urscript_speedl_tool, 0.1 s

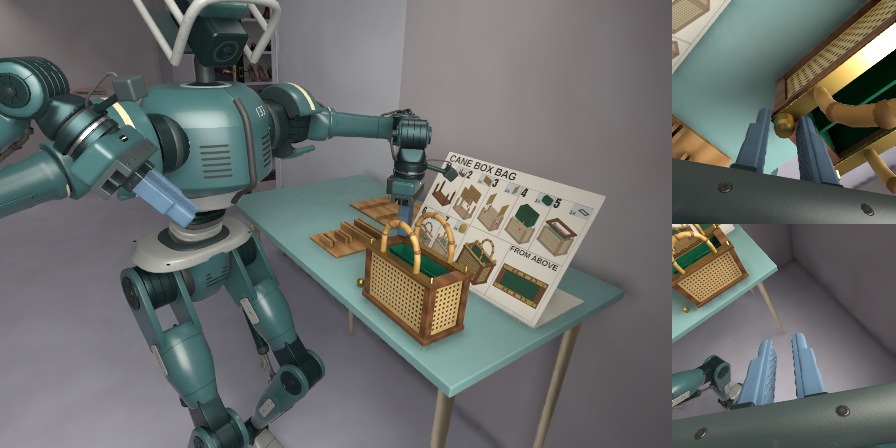R -186 203 497, 70 71 7, 12 -1 -99, 17. L 163 384 875, 0 100 0, -39 0 -92, 25. Base. Camera 1321, 1 40 92, 100 -2 0

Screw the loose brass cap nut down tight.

speedl(in_tool([0.000, 0.000, 0.000, 0.00, 0.00, 0.00]), a=5) # right
rq_move(217) # right
speedl(in_tool([-0.002, 0.003, 0.002, -0.01, 0.00, -2.24]), a=5) # left
rq_move(197) # left
set_base([0.000, 0.000, 0.00])
